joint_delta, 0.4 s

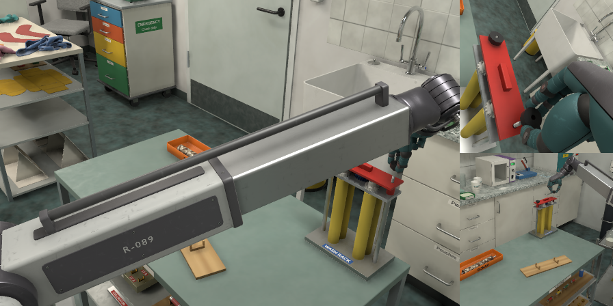R joints 2 103 302 33 -85 -61, 853 76 306, 0 0 -100, 48 88 0, 19, tips 15 30 122, 24 64 123, 6 64 122, -8 29 64, -17 31 57. Torso joints 687. Base. Camera 147 -568 818, 37 79 -49, 91 -41 2

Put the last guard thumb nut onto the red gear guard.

R499491499505502477485t502515495i498490498m501494498r500500499l501500501 B500500500
